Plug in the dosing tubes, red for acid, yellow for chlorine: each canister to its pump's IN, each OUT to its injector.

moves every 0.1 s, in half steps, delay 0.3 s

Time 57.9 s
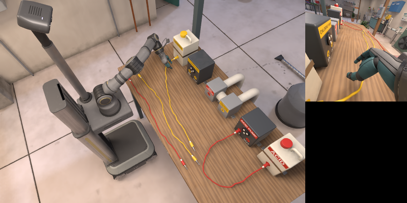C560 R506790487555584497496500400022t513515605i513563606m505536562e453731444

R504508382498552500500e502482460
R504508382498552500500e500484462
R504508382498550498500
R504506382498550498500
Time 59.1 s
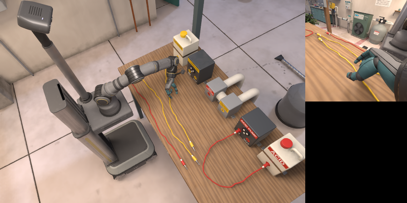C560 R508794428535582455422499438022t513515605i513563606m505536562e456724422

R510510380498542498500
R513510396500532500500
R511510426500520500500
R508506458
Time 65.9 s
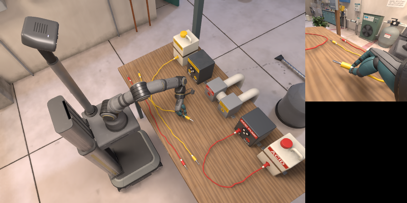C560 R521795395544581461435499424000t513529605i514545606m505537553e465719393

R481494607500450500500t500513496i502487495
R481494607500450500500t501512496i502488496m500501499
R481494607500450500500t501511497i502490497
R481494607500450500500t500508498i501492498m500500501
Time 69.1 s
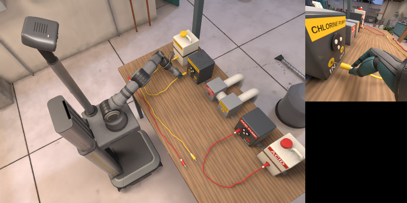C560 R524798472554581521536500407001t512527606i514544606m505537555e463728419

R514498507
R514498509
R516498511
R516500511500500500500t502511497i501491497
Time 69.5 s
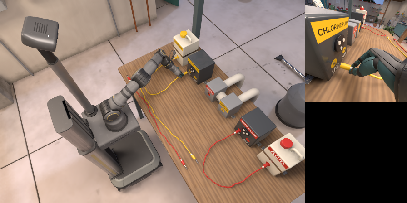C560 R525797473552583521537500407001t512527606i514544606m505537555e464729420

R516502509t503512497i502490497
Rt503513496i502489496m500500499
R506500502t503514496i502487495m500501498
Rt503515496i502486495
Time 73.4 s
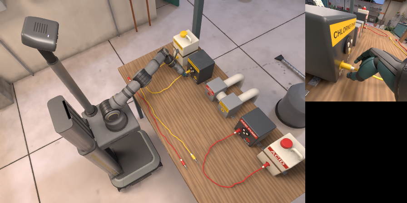C560 R530798476552583521537500407023t513514605i513564605m505536562e465733423

R492486492500502500500
R475462483500504500500e495470478
R462448458500512500500
R453450430500526500500
R456468406500538500500
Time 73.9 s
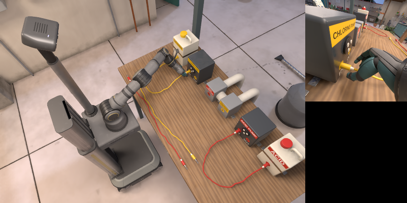C560 R529796475552583520536500407022t513515605i513563605m505536563e464731421

R463486394500546500500
R469500388498550500500
R473506387498552500500
R473508387498552500500
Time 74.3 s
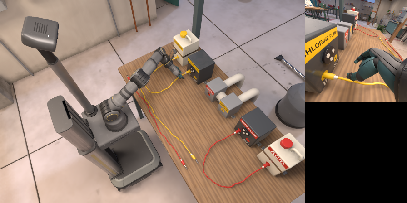C560 R523790464554583513523501403022t513515605i513563605m505536563e463725416

R473508389498552500500
R473508389498552500500
R475508389498552500500
R475508389500552500500
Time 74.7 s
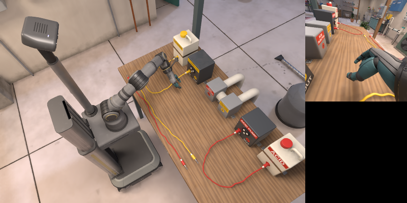C560 R518790446556583497495500400022t513515605i513563605m505536563e462720410

R475508389500552500500
R475508389500552500500
R477508389498552500500
R477510389498552500500e498492454
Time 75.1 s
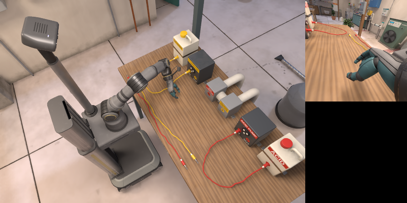C560 R514792427553582481467500406022t513515605i513563605m505536563e461717404

R477508389498552498500
R475508389500552500500
R475508389500552500500
R477510387500552500500
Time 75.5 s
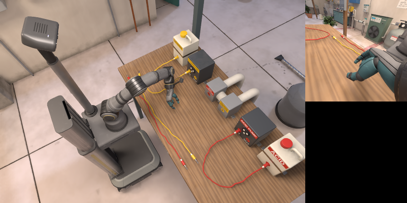C560 R510793409546582466441500419022t513515605i513563605m505536563e460715397

R481510383498550498500
R489512387498544498500
R501512400498534500500
R507510426500522500500
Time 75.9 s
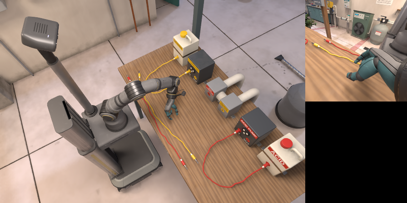C560 R505795390535582454420500440022t513515605i513563605m505536563e459713390

hold
hold
R502500496
hold
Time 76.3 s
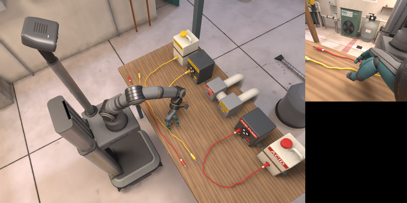C560 R505797374526581448410500456022t513515605i513563605m505536563e459714384

hold
B500499500
R500500500 B500491500
B501476500
B502461500
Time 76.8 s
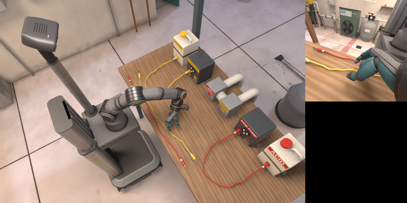C560 R505797373526581448410501457022t513515605i513563605m505536563e460714383

B502450501
B502447501
B502452500
B502463500
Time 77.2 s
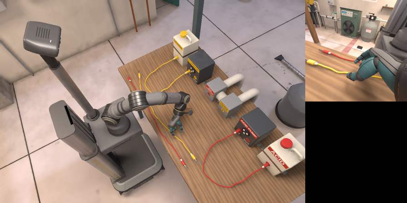C560 R511797363526581448410501457022t513515605i513563605m505536563e464714375

B501479500
hold
hold
hold
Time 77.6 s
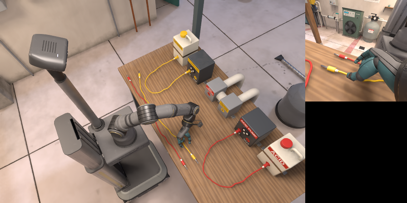C560 R521797346525582448410501457022t513515605i513563605m505536563e475714357

hold
hold
hold
hold
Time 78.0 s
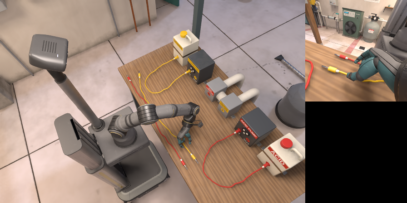C560 R521797347526581448410501457022t513515605i513563605m505536563e475714357

R509512488
R515524477
R519532469
R517532471
R511522478
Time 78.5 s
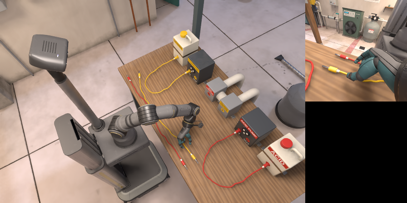C560 R521798346526581448410501457022t513515605i513563605m505536563e476714357

hold
hold
hold
hold
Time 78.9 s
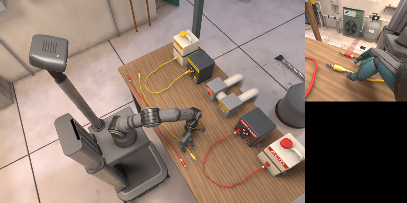C560 R524803342526581448410501457022t513515605i513563605m505536563e479718355

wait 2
R511510488498502502500t500505500i500496500
R519522477
R523532471t500505500i500496500
R519534473498502500500t500505500i500496500
R513524483t500504500i500496500
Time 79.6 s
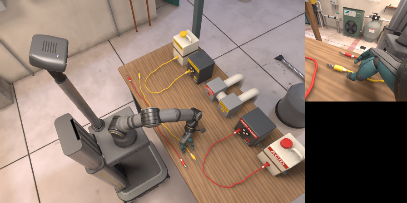C560 R524803341525581448410500457021t513516605i513563605m505536563e479718355

Rt500505500i500496500
Ri500496500
Rt499504500i500496500
R500504498t499504500i500496500
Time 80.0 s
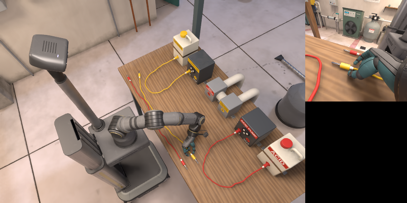C560 R527808337524581446409499458012t513522605i513558605m505536563e482723354

Rt499505500i500496500
Rt498506500i500495500
Rt498506499i500495500
Rt498507499i500495500
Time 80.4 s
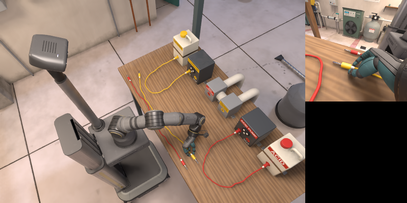C560 R528808337525581446409500458007t514525605i513553605m505536563e483723354

Rt498503499i500498499
Rt500507498i501492497m500500499
Rt501512495i503487494m500500497
Rt501516494i503484494
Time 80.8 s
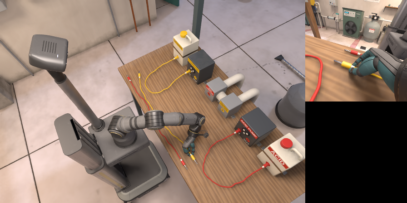C560 R527808336524581446409499458001t514530605i513550606m505536563e483723354

Rt500516494m500500497
R500486500500498500500t500514495i502487495m500500497
R502460504500494500500t499513495i501488495
R507438514500486500500t499510496i500490496m500500497
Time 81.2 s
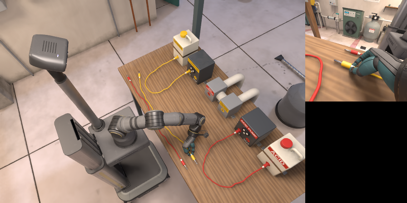C560 R528808337524581446409499458000t515532604i514548605m505536560e483723354

R515434529500474500500t499506498i499494498
R520446541500462500500t499505499i500495499m500500497
R524466549500456500500m500501498
R526480551500452500500m500501499
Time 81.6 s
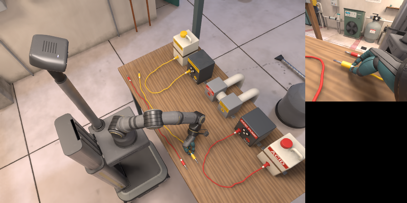C560 R528804337526581447411500455000t514532604i514548605m505536557e480720354

R528488551500452500500i501494498
R528492549500452500500
R526492549500452500500
R526494549500452500500
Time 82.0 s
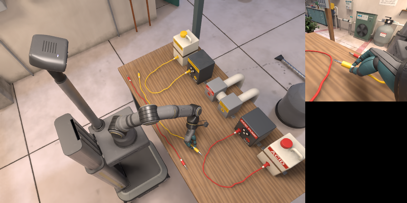C560 R532797344537581454423500436000t513531605i513549606m505537555e476715357

R526494549500452500500
R528494549500452500500t500506498m500500501
R528494549500452500500e488490501
R528492549502452500500
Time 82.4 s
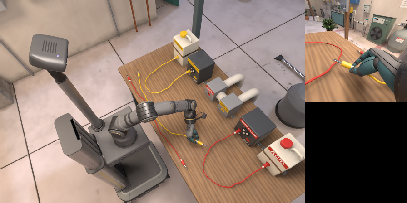C560 R537795353548581466443499418000t513531605i513548606m505537555e474712360

R528494547502452502500
R528494547500452500500
R528494547500452500500
R528492549500452500500
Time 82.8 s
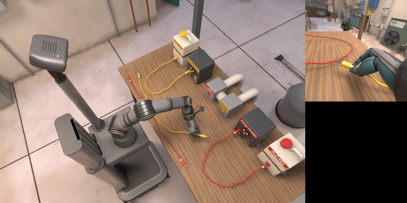C560 R541795362555581480467499406000t513531605i513549606m505537556e472710361

R530494549500452500500
R534494550500452500500
R540498552502452500500
R549506558502454500500
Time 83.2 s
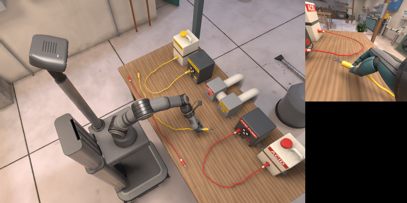C560 R546794370558581496494499400000t513531605i513549606m505537556e469709361

R565516565500456500500
R573524563500464500500t500507498i501493498
R570528553500476500500t500508497i501492497m500500499
R552524536t500509497i501491497
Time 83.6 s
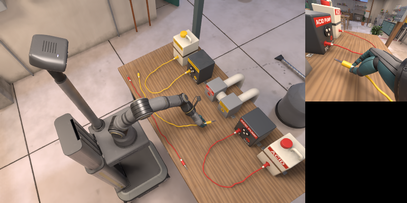C560 R553794380557581514523500403000t513531605i513549606m505537556e471710361

R531516519t501510497i502490497m500500498
Rt501511496i502489496m500500498
Ri502490497
Rt500507498i501493498
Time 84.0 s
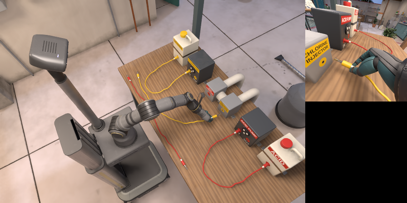C560 R563797389554581521536500407000t513532604i513548605m505537555e477715363

Rt500506498i501495498m500500501
hold
Rm500500502
hold
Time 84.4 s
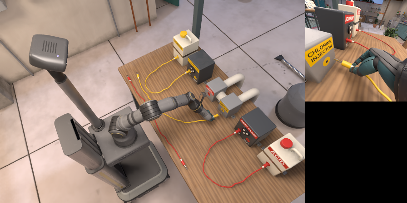C560 R565798390554581521536500407000t514532604i514548606m505538553e478716363

hold
R500498508
R497498518
R497498524
R499500526
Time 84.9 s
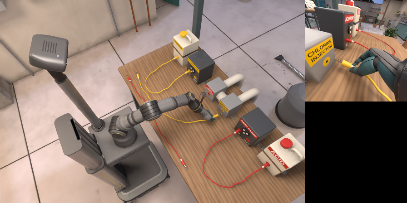C560 R565798390554581521536500407000t514532604i514549605m505538555e478716363

R503500520
R509500514
R514498509
R516498505500498500500
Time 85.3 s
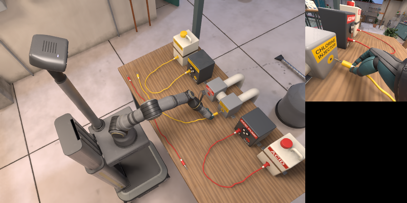C560 R564798393554581521536500407000t514532604i514549605m505538555e479717364

R516496499500490502500e505506488
R514496495498482506500
R516494491498480506500
R516494495498482506500
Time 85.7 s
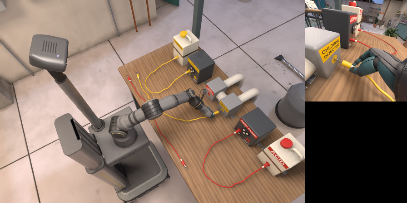C560 R566798395554581521537500407000t514532604i514549605m505538555e480718366

R518496499498488504500
R516498505
R516500507
R516500511t501507498i501492498
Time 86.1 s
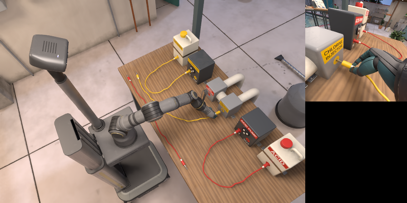C560 R569797394549583525546500411000t514532604i514549605m505538555e480718363

Rt501508498
Rt501509497i501490497m500500499
Rt502510497i502489496m500500498
R504500504t502511497i502488496
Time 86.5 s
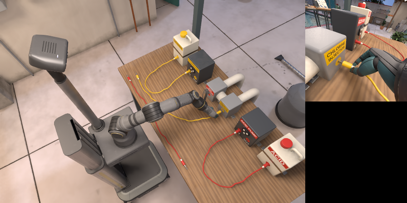C560 R571797395548584526547500412000t512532604i513549606m505538555e481720363

Rt502512496
Rm500500499
hold
Ri502487495
Rt503517493i504482492
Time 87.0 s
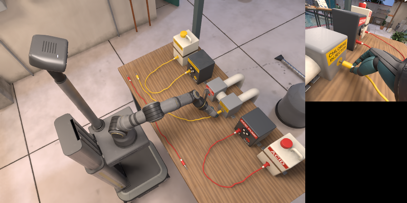C560 R571797395548584526547500412000t512532604i513549606m505538553e481720363

R506500506t503521491i504478490
R510500508
R513500513t503522491
R515502515i504478490
R517502517502498500500
R521502519
R523502523
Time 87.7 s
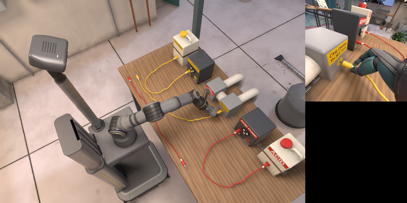C560 R571797395548584525547500412000t511533604i513548606m505538553e482721363

R525504523
R521502519
R519502517
hold
